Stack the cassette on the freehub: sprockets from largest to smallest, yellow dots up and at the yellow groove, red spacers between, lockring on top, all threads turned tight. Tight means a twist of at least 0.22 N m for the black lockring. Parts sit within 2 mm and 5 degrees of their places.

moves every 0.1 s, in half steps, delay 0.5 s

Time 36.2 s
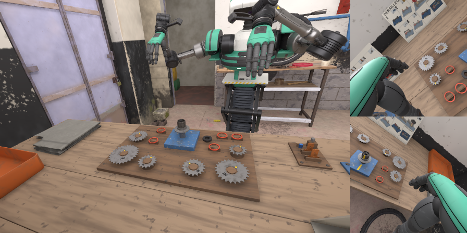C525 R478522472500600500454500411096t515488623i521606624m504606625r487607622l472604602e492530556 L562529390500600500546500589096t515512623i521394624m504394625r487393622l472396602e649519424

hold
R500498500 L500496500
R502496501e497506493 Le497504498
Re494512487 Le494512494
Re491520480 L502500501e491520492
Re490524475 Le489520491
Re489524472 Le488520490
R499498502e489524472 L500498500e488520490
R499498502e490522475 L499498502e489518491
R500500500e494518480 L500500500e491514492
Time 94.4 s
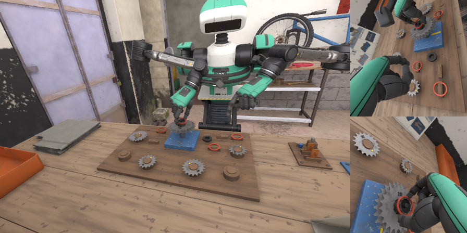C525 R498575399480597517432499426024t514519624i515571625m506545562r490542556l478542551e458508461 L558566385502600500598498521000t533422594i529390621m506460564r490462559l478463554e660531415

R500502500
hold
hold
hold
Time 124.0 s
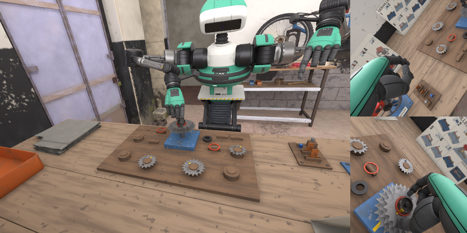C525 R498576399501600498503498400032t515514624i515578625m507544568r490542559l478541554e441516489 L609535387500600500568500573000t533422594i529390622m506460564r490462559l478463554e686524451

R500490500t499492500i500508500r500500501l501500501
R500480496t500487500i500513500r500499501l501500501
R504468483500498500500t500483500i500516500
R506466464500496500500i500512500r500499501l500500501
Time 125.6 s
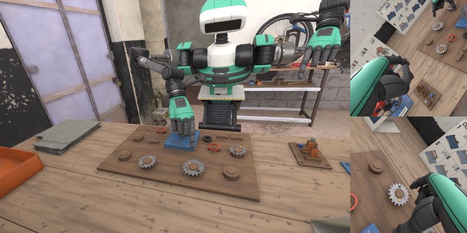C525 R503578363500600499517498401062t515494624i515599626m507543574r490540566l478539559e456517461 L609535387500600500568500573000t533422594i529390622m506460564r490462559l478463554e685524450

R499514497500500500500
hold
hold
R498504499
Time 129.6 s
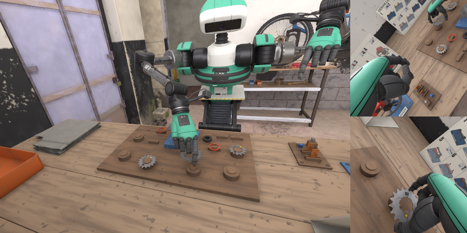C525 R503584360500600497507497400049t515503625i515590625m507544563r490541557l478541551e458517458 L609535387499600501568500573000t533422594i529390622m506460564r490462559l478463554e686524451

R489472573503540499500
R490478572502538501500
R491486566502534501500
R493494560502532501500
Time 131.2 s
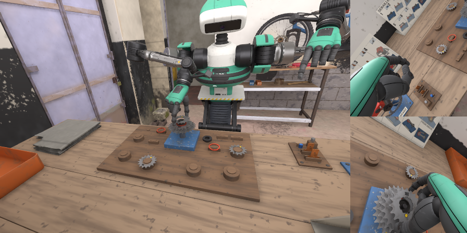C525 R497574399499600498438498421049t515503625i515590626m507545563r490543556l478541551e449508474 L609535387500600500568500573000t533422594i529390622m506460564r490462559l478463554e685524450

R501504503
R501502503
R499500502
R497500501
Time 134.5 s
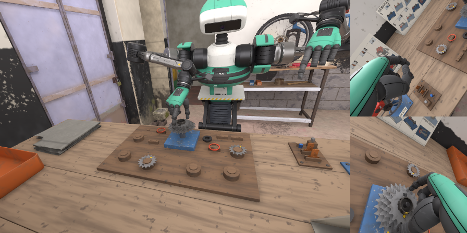C525 R498577399499600499438499422057t516498625i514595626m507544564r490542557l478541551e449509473 L609535387500600500568500573000t533422594i529390622m506460564r490462559l478463554e685524450

Ri501500500
R502498501l500500502
R502488501r500499501l501500501
R507480497500498500500l501500501
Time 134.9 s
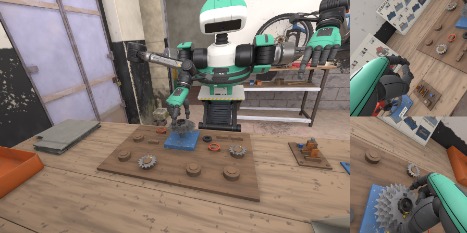C525 R498577399499600499438499422058t515497624i514596625m507544572r490541563l478540556e449509473 L609535387500600500568500573000t533422594i529390622m506460564r490462559l478463554e685524450

R525484483500490500500r500499501
R549498467500482500500
R571518455500476500500e539498442
R584534447498474499500e549504434
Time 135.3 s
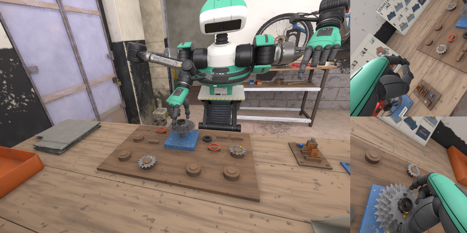C525 R498576399499600499438499422058t515497624i515596626m507544574r490541565l478539559e449509473 L609535387500600500568500573000t533422594i529390622m506460564r490462559l478463554e685524450

R587546446497472501500e553514432
R582550450497472501500t500502500i500498500e552526436
R568544456498476499500t500508500i500492500e543524451
R553540465498482499500t500511500i500489500e536524462
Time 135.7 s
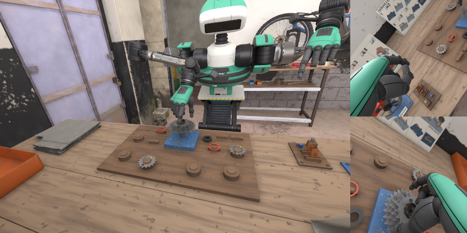C525 R506575394499600499447499415058t515497624i515596626m507544574r490540566l479539559e453508466 L609535387500600500568500573000t533422594i529390622m506460564r490462559l478463554e685524450

R536530478498488499500t500511500i500489500e525514476
R522524488498492499500t500501500i500499500e518514483
R509510494t500505500i500495500m500500499r500500499l500500499
Rt500503500i500497500m499500500r500500501l500499500
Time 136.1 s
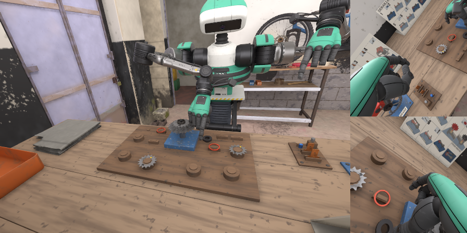C525 R523585383499600499463499407054t515500625i515593626m507544574r490540566l479539559e464512454 L609535387500600500568500573000t533422594i529390622m506460564r490462559l478463554e685524450

R500500500t500503500
Rt500499500r500500501l500500501
R500500500t500504500i500495500m500500499r500500499l500501500
R498506499t500499500i500499500m501500500r500500499
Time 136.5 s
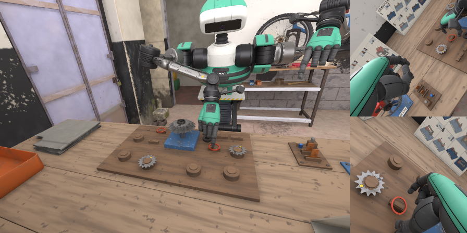C525 R528590380499600498469498405042t515508625i515585626m507544574r490540566l479539559e468514450 L609535387500600500568500573000t533422594i529390622m506460564r490462559l478463554e686524450

R498512496t500505500i500496500m501500499
R499518494t500501500i500503500m500500501
R499522494t500501500
R499522497
R498520499
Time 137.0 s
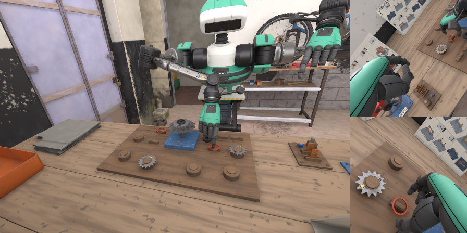C525 R528590380500600498469498405035t515512625i515579626m506544574r490540566l479539559e468515450 L609535387499600500568500573000t533422594i529390622m506460564r490462559l478463554e686524450

R500516500
R500510500
R500504500
hold
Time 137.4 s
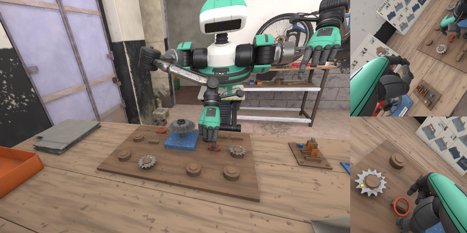C525 R528594379500600498469498405034t515513625i515581626m506544574r490540566l479540559e468517449 L609535387500600500568500573000t533422594i529390622m506460564r490462559l478463554e686524450

hold
Rt500505500i500495500
Rt500510500i500489500
Rt500503500i500497500m500500499
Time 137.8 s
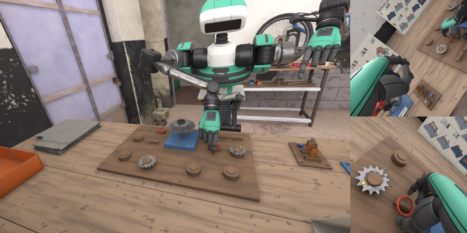C525 R528597379500600498469498405035t515513625i515582626m506544574r490540566l479540559e468519448 L609535387500600500568500573000t533422594i529390622m506460564r490462559l478463554e686524450

Rt500509499i500492499m500500497r500501498l500500498
Rt501512498i501489498r500500497
Rt501513498i501488498m500500497r500500497l501500497
Ri501488498m500500497r500500497
Rm500500497r500500497l501501498
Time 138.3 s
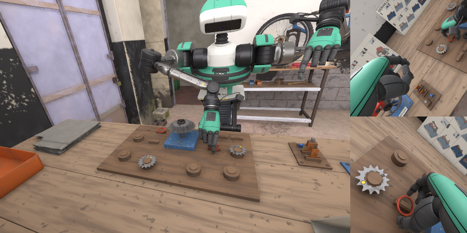C525 R528597379500600498469498405026t515519625i515575626m506544574r490540566l479540559e468519448 L609535387500600500568500573000t533422594i529390622m506460564r490462559l478463554e686524450

Rm500500497r500500497l500500498
Rt500512498m500500497r500500497l500500498
hold
R500496500m500500497r500501498l500501498
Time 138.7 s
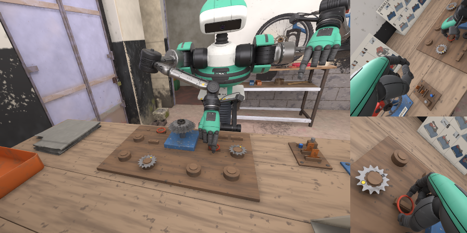C525 R528597379500600498469498405023t515521625i515574625m506544571r490540563l479540557e468519448 L609535387500600500568500573000t533422594i529390622m506460564r490462559l478463554e686524450

R500488500
R499476502m500500497r499501498l500501498
R498464503e495474508
R490452508500498500500
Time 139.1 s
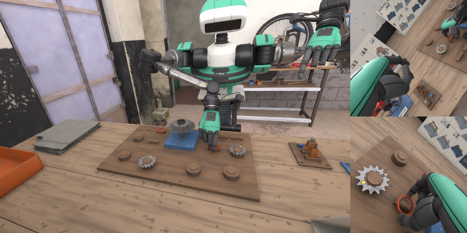C525 R528597379500600498469498405023t515521625i515573625m506544567r490540559l479540554e468519448 L609535387500600500568500573000t533422594i529390622m506460564r490462559l478463554e686524450

R478444517502494501500m500501499r500502499l500501499
R458442528502490501500
R442442539500486500500
R431446549501482498500
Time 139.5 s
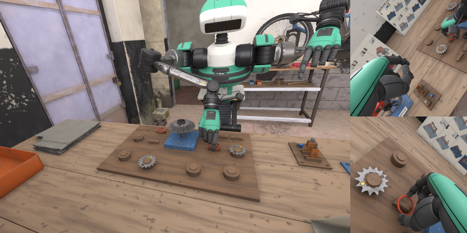C525 R527593379500600498469498405023t515521625i515573625m506544563r490541557l478541552e468516449 L609535387500600501568500573000t533422594i529390622m506460564r490462559l478463554e686524450

R426450553501480498500e433484595 Le500500500
R427460551501482498500
R435470546501484498500
R444484540502486501500
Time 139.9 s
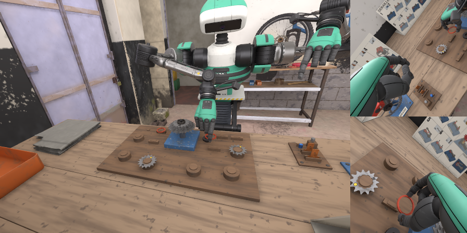C525 R522583383499600498474498404023t515521625i515573625m506545562r490543556l478542551e459511458 L609535387499600501568500573000t533422594i529390622m506460564r490462559l478463554e686524450

R454492532502488501500
R466502523502490501500
R480508513
R490510505
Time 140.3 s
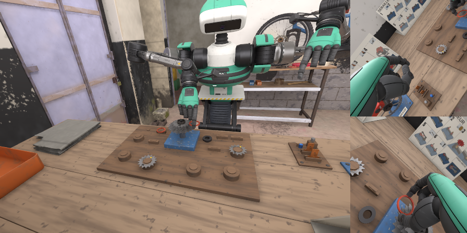C525 R507573393501600498486498401023t515521625i515573625m506545562r490543556l478542551e446510478 L609535387499600501568500573000t533422594i529390622m506460564r490462559l478463554e686524451

hold
hold
hold
R501502503499500497500
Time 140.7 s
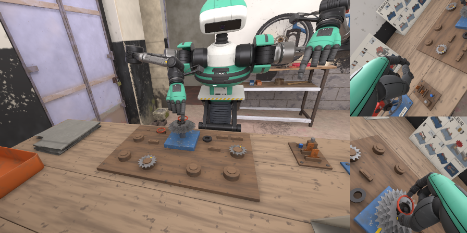C525 R498572399500600499494499400023t515521625i515573625m506545562r490543556l478542551e442513488 L609535387499600500568500573000t533422594i529390622m506460564r490462559l478463554e686524451

R501504503
R499506502499500497500
R500506500
hold
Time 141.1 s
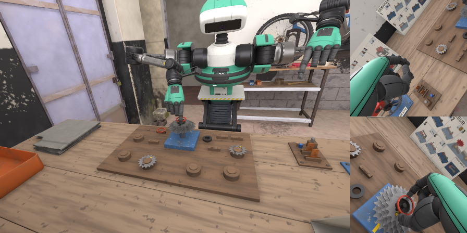C525 R498573399500600499494499400023t515521625i515573625m506545562r490543556l478542551e442513488 L609535387500600500568500573000t533422594i529390622m506460564r490462559l478463554e686524450

R502502501
R499500502
R497500501
R497500498
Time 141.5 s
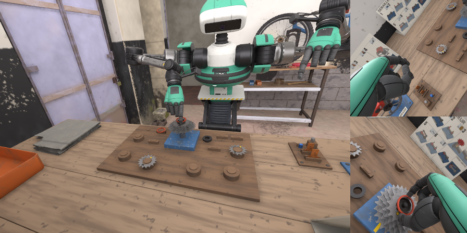C525 R498575400502600498494499400023t515521625i515573625m506545562r490543556l478542551e441514489 L609535387500600500568500573000t533422594i529390622m506460564r490462559l478463554e686524450

R500500496
R504500498
R504500500
R502500504
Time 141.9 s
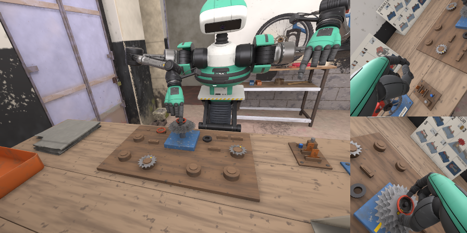C525 R498575400502600498494498400023t515521625i515573625m506545562r490543556l478542551e441514489 L609535387500600500568500573000t533422594i529390622m506460564r490462559l478463554e686524450

R500500504
R498500503
R497500501
R498502499
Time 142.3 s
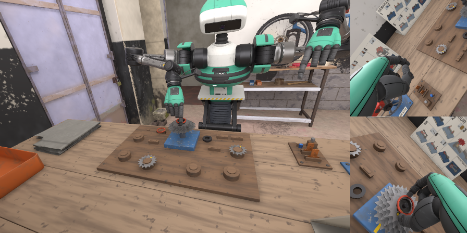C525 R498575399502600498494499400023t515521625i515573625m506545562r490543556l478542551e441514488 L609535387500600500568500573000t533422594i529390622m506460564r490462559l478463554e686524450

Re503492499
hold
hold
hold
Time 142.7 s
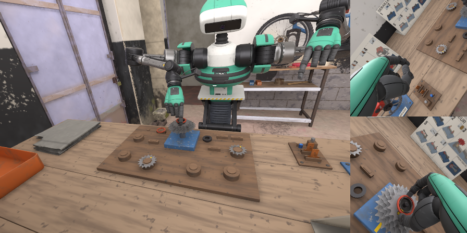C525 R498575400502600498494498400023t515521625i515574625m506545562r490543556l478542551e441514489 L609535387500600500568500573000t533422594i529390622m506460564r490462559l478463554e686524450

R503500499
hold
hold
Rt501509498i501491498
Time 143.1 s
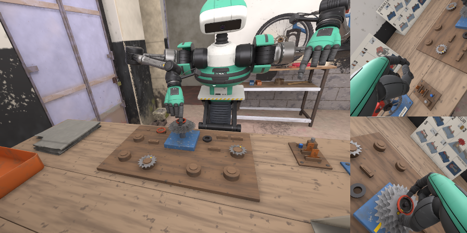C525 R498575400502600498494498400023t515521625i515574625m506545562r490543556l478542551e441513488 L609535387499600500568500573000t533422594i529390622m506460564r490462559l478463554e685524450

Rt500503500i500497500
Rt500499500i500501500
Rt500499500i500501500
Rt500498500i500502500
Rt500497500i500502500
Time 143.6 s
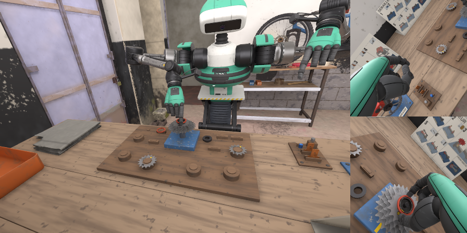C525 R498575400502600498494499400023t514521625i515574625m506545562r490543556l478542551e442513488 L609535387500600500568500573000t533422594i529390622m506460564r490462559l478463554e685524450

Rt500493500i500505500m500499502r500499501l500499501
Rt501493500m500499506r500499502l500500503
Rr500498506l500499504
Rt501497500i500499500m500500506r500499504l501498506
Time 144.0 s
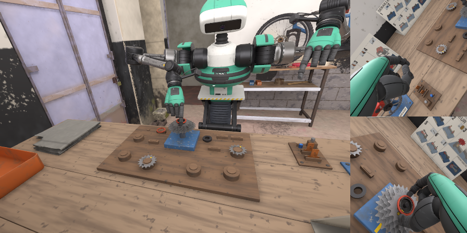C525 R498575399502600498494499400026t514519625i515576626m506545562r490543556l478542551e442513488 L609535387500600500568500573000t533422594i529390622m506460564r490462559l478463554e685524450

Rt501499500i500499500m500500506r500497504
Rr500498503l500500502
Rm500500503r500499503l500500502
hold
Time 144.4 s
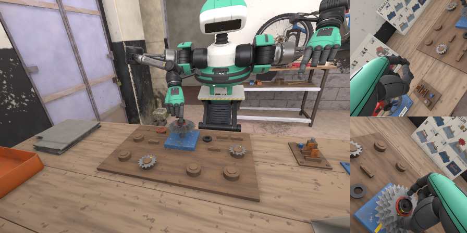C525 R498575399502600498494499400033t514513625i515580626m506544566r490542558l478542553e442513488 L609535387500600500568500573000t533422594i529390622m506460564r490462559l478463554e685524450

Rt501501500m500500501
R498496499t501497500i500504500r500501501
R500490500t501491499i500509500r500501501l501499501
R497480498t500485500i500514500r500501501
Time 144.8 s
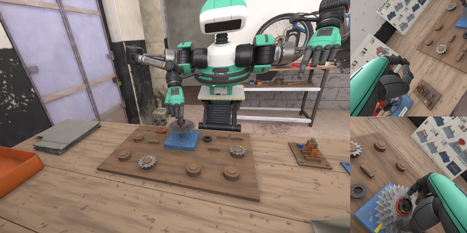C525 R498575400502600498494499400034t515512625i515579626m506544573r490539564l478540558e442513488 L609535387500600500568500573000t533422594i529390622m506460564r490462559l478463554e685524450

R487474487t499489500i500512500
R472472473500502500500r500500501
R455488455500504500500
R441506441499504502500
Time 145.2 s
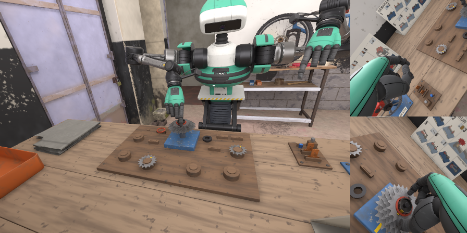C525 R498575399502600498494499400039t516509624i515584626m506544574r490540565l478539559e442513488 L609535387500600500568500573000t533422594i529390622m506460564r490462559l478463554e685524450

R434524432499504502500
R433530431499504502500e509504468
R430536432499506502500
R431540433499506502500
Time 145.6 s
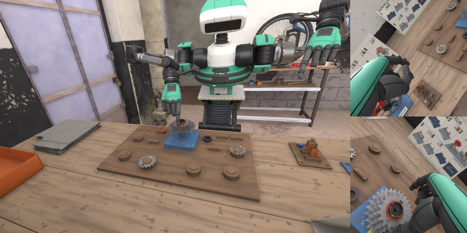C525 R493570394502600498493498400056t515498624i515595626m506544574r490540566l479539560e442512488 L609535387499600500568500573000t533422594i529390622m506460564r490462559l478463554e685524450

R438544437
R442542442499504502500
R452536453499504502500
R463532462499504502500e515510469
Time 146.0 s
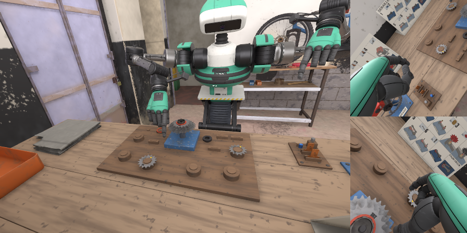C525 R479576380501600498490499401056t515498624i515596626m506544574r490540566l479539560e444514482 L609535387500600500568500573000t533422594i529390622m506460564r490462559l478463554e685524450

R476524475
R485518486
R493510496
hold
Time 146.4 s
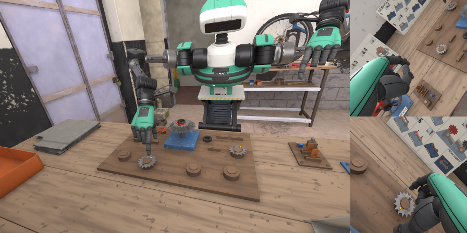C525 R467584369500600499487499401056t515498624i515596626m506544574r490540566l479539560e446518474 L609535387500600500568500573000t533422594i529390622m506460564r490462559l478463554e686524450

hold
hold
R501504498
R499512497
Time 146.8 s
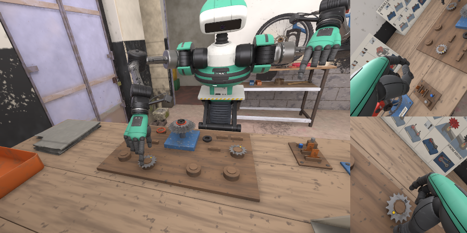C525 R463588365500600499486499401056t515498624i515596626m506544574r490540566l479539560e448519471 L609535387500600500568500573000t533422594i529390622m506460564r490462559l478463554e686524451

R499520497
R498524499500502500500
R500524500
R500520500
R500514500
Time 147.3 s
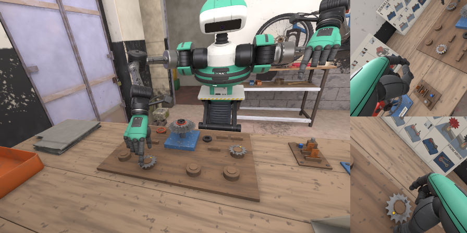C525 R463589365500600498486498401056t515498624i515596626m506544574r490540566l479539560e448520470 L609535387500600500568500573000t533422594i529390622m506460564r490462559l478463554e686524451

R500510500
R500506500
hold
hold
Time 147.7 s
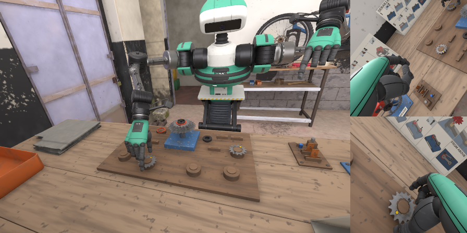C525 R463594364500600498486498401056t515498624i515596626m506544574r490540566l479539560e449522469 L609535387500600500568500573000t533422594i529390622m506460564r490462559l478463554e686524451

hold
Rt500506500i500496500
Rt500510500i500490500
Rt500503500i500498500r500500499l500500499
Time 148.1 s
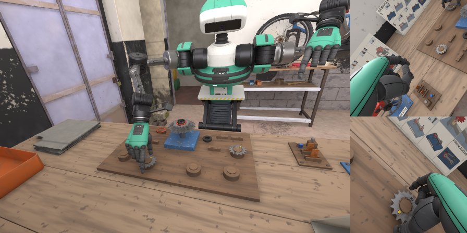C525 R463596364500600498486498401056t515498624i515596626m506544574r490540566l479539560e449522469 L609535387500600500568500573000t533422594i529390622m506460564r490462559l478463554e686524451

Rt501507500i501493500m500500497r500500497l500500498
Rt501508500i501493500l501500497
Rt500509500m500500497r500500497
Rt500510500i500493500m500500497r500500497l501500497
Ri500492500m500500497r500500497
Rm500500497r500500497l500500498
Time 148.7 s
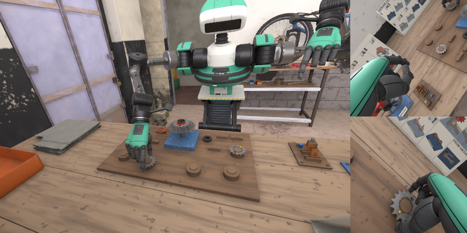C525 R463596364500600498486498401047t515504624i515590626m506544574r490540566l479539559e449522469 L609535387500600500568500573000t533422594i529390622m506460564r490462559l478463554e686524451

Rm500500497r500500497l500500498
Rm500500497l500500498
hold
Rm500500497r499501498l500501498
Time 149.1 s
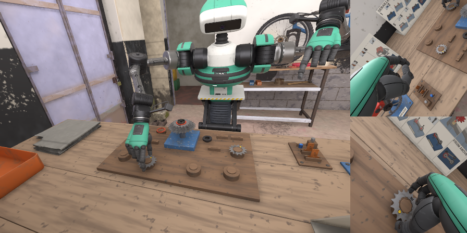C525 R463596364500600498486498401044t515507624i515587626m506544570r490540562l479539556e449522469 L609535387500600500568500573000t533422594i529390622m506460564r490462559l478463554e686524451

R500494500
R500488500
R502476501m500501499r500502499l500501499
R502464504
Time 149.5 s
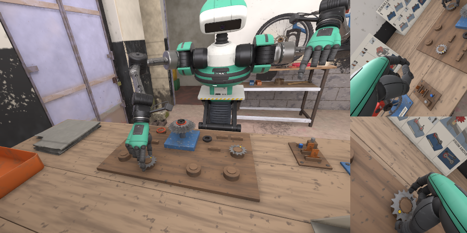C525 R463596364500600498486498401044t515507624i515587626m506544566r491539558l479539553e449522469 L609535387500600500568500573000t533422594i529390622m506460564r490462559l478463554e686524451

R511454512500498500500
R524448525500494500500e489474524
R539448539500490500500r500501499l500501500e486472534
R551450554500488500500e483474541
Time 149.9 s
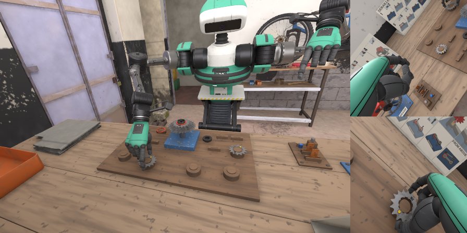C525 R463593364499600498486498401044t515507624i515587626m506544563r490541557l479540552e448522469 L609535387500600500568500573000t533422594i529390622m506460564r490462559l478463554e686524451

R562454563501488498500
R569458570501486498500
R570466573501486498500
R571470571500484500500
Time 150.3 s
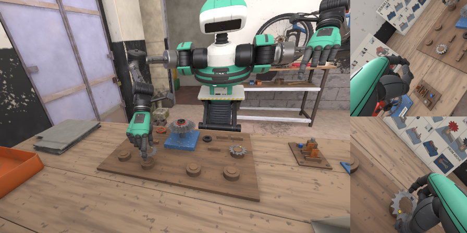C525 R468584369499600498489498401044t515507624i515587626m506545563r490542556l478541551e446517474 L609535387500600501568500573000t533422594i529390622m506460564r490462559l478463554e686524450

R567478566503486499500e491490532
R561484560503488499500e494490525 Le499502497
R550490551503490499500e495494518
R541502543501490498500e496506514
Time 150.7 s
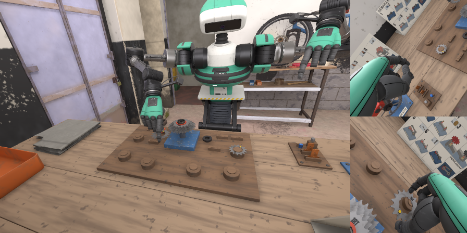C525 R481575382500600497498497400044t515507624i515587626m506545563r490543556l478542551e443514484 L609535387499600501568500573000t533422594i529390622m506460564r490462559l478463554e686524451

R529502528e497498512
R519510519500496500500e498504503
R508508510e499504502
R502504504
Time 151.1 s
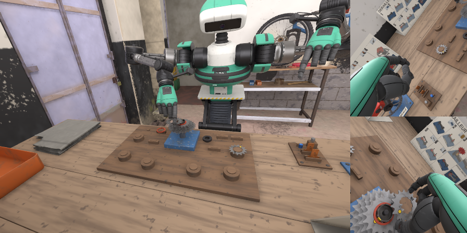C525 R493572395500600498507498400044t515507624i515587626m506545563r490543556l478542551e441513489 L609535387500600501568500573000t533422594i529390622m506460564r490462559l478463554e685524450

hold
hold
R500502500503500499500
R500506500
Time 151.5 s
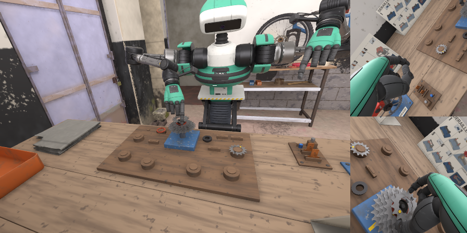C525 R498573399500600498510498401044t515507624i515587626m506545563r490543556l478542551e441514490 L609535387499600500568500573000t533422594i529390622m506460564r490462559l478463554e686524451

R502508501
R502506501
R502504501
R501502503
R499502502
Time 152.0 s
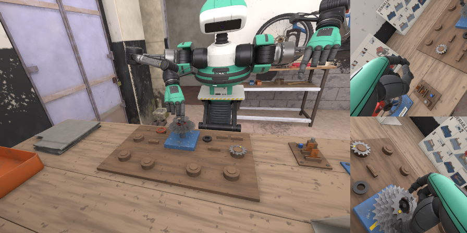C525 R498573399501600499510499401044t515507624i515587626m506545563r490543556l478542551e441514490 L609535387500600500568500573000t533422594i529390622m506460564r490462559l478463554e686524450

R496500500
R497500498
R499500497500502500500
R502500497500500500500
